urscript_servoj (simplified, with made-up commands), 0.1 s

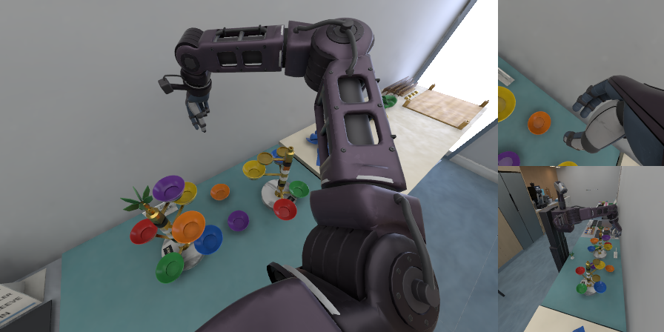R joints 120 42 -115 92 98 -71 49, 536 -171 417, -30 3 -95, 95 -2 -30, 28, tips 13 19 104, 20 60 106, 5 60 105, -8 34 55, -18 32 50. Torso joints 741. Base. Head -36 49. Camera 115 -48 719, 53 -38 -76, -58 -81 0
servoj([2.0997, 0.7302, -2.0107, 1.6121, 1.7087, -1.2461, 0.8570])
rq_move(166)
set_thumb([0.013, 0.019, 0.104])
set_index([0.020, 0.060, 0.106])
set_middle([0.005, 0.060, 0.105])
set_ring([-0.008, 0.034, 0.055])
set_little([-0.018, 0.032, 0.050])
set_torso([0.741])
set_base([0.000, 0.000, 0.0000])
set_head([-0.6197, 0.8602])

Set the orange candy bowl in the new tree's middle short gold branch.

servoj([2.0992, 0.7290, -1.9986, 1.6076, 1.7095, -1.2583, 0.8556])
rq_move(165)
set_middle([0.005, 0.059, 0.105])
set_torso([0.731])
set_base([0.000, 0.000, -0.0001])
set_head([-0.6185, 0.8601])
